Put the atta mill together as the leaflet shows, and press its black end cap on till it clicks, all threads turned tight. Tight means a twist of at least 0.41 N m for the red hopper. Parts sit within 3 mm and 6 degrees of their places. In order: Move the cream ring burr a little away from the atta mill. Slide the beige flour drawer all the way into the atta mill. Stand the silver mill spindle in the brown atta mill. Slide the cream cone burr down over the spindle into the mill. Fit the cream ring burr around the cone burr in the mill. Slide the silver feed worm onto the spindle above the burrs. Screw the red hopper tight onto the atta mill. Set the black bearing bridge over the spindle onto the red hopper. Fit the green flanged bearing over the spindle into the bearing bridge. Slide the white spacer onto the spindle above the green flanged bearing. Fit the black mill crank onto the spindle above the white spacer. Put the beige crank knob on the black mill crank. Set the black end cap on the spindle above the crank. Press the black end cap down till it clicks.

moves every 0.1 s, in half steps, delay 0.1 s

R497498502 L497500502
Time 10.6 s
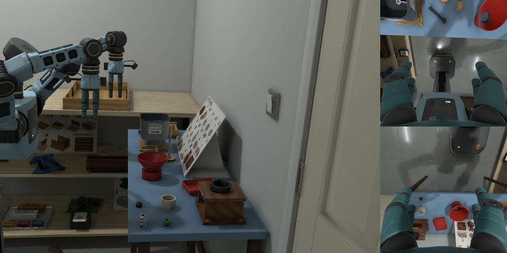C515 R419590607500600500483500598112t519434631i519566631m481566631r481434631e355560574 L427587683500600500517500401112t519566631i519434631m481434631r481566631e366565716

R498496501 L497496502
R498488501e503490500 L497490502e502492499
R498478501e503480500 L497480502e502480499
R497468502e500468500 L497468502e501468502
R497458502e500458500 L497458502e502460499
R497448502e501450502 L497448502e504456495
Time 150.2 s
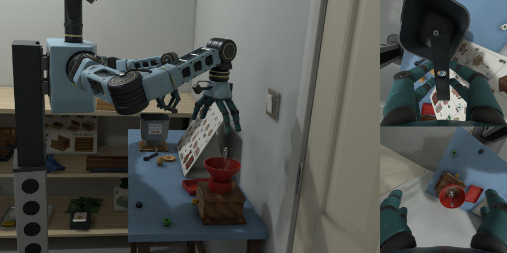C515 R526580550500600500438500579112t519421623i519579623m481579623r481421623e465553512 L482609719500600501583500555023t519516632i519476631m481478631r481518630e410571738

L499500476499498498500
hold
hold
hold
hold
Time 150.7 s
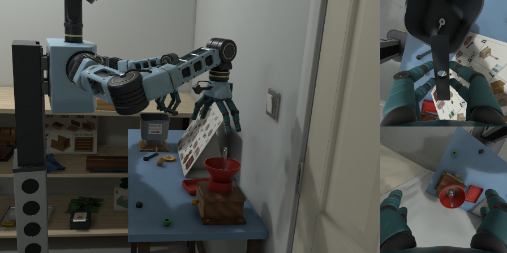C515 R526580550500600500438500579112t519421623i519579623m481579623r481421623e465553512 L483609715501600500583499556023t519516632i519476631m481478631r481518630e411571738

hold
hold
L497498502
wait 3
B500500499
B500497493
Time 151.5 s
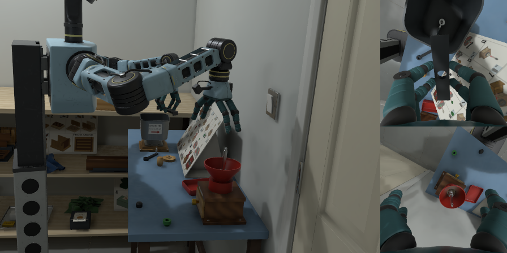C515 R525580549500600500438500579112t519421623i519579623m481579623r481421623e465553511 L483609715501600500583499556023t519516632i519476631m481478631r481518630e411571738

B501493482
L498498497 B502487468
B502482455
B502478445
B502475437
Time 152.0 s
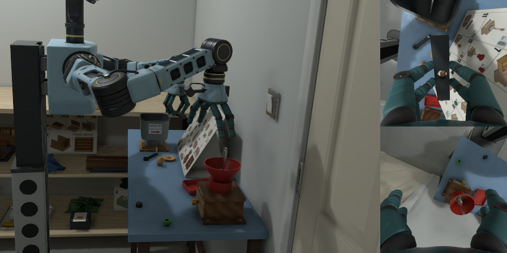C515 R519580526500600500449500586112t519421623i519579623m481579623r481421623e453553496 L498609695501600500589500545023t519516632i519476631m481478631r481518630e430571727

B502472430
B502470426
B502470424
B502470425
B502472429
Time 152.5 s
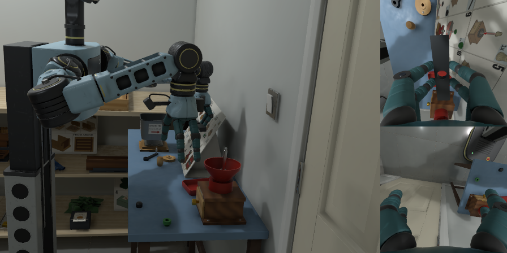C515 R494580478500600500474500597112t519421623i519579623m481579623r481421623e423553467 L521609647500600500598500519023t519516632i519476631m481478631r481518630e464571697

B502474435
B502477443
B501481453
B501486465
B501492478
